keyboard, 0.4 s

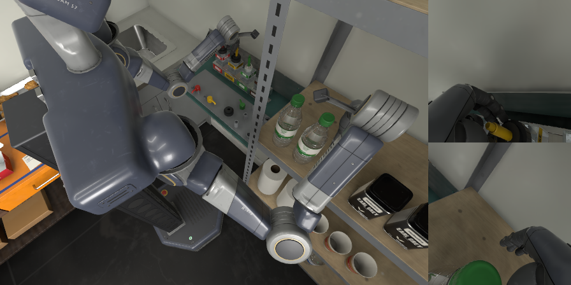R 312 512 310, 0 100 0, 58 0 81, 96, tips 15 -12 123, 21 106 124, 4 106 125, -13 107 122, -28 104 102. L 52 698 871, 0 100 1, -15 1 -99, 2, tips 1 -50 117, 24 -67 125, 6 -66 125, -10 -41 66, -21 -39 60. Base. Camera 1744, -6 87 49, 100 7 0

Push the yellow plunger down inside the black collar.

L> r1 e16 z7 thumb 1 -4 0 index -1 -2 0 middle 0 4 0
